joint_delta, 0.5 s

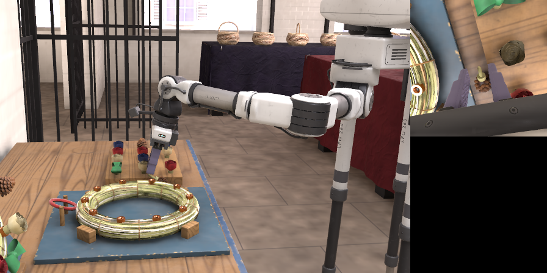R joints -41 92 86 99 97 82 -41, 812 -95 61, 25 -8 -96, -30 -95 1, 29. Torso joints 578. Base. Camera 1174 1117 482, -38 -89 -26, -92 39 2

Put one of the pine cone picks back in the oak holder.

R499486516501515485504489 B500500500
